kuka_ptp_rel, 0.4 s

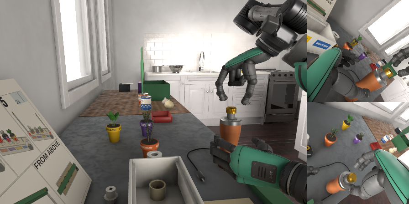R joints 146 28 -108 121 95 -104 131, 436 -96 202, 4 -5 -100, 65 -76 6, 42, tips 15 18 124, 24 75 125, 6 75 126, -10 40 66, -21 39 59. L joints 22 39 -29 121 93 -26 38, 458 -22 112, -17 -99 -2, -99 17 1, 73, tips 15 -3 125, 21 -90 126, 4 -91 125, -12 -91 122, -27 -92 108. Torso joints 165. Base. Camera 679 413 299, -5 -98 -20, -100 6 -1

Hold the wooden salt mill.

L: PTP_REL {A1 2.15, A2 -9.67, A3 -8.67, A4 0.29, A5 -27.51, A6 0.68, A7 19.05}
L: GRIP(69.3)
L: SET_thumb({thumb_x -0.1, thumb_y -2.2, thumb_z 0.0})
L: SET_index({index_x 0.0, index_y 3.0, index_z 0.0})
L: SET_middle({middle_x 0.0, middle_y 3.6, middle_z 0.0})
L: SET_ring({ring_x 0.0, ring_y 4.2, ring_z 0.0})
L: SET_little({little_x 0.0, little_y 4.2, little_z 0.8})
